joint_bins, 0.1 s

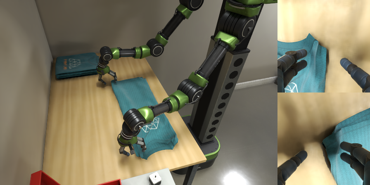R joints -4 32 67 -9 -78 -165, 651 -197 861, -32 0 -95, -93 21 31, 62, tips 0 -40 146, 12 39 147, -12 39 147. L joints 20 33 64 9 -77 159, 628 412 858, -32 0 -95, 95 -3 -32, 62, tips 0 40 145, 12 -39 147, -12 -39 147. Torso joints 639. Base. Camera 778 963 1716, -22 -74 -64, -96 28 1

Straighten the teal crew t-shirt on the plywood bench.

128 130 126 128 128 128 127 128 128 128 128 128 128 128 128 128 128 129 127 128 128 128 126 128 128 128 128 128 128 128 128 128 128 128 128 128
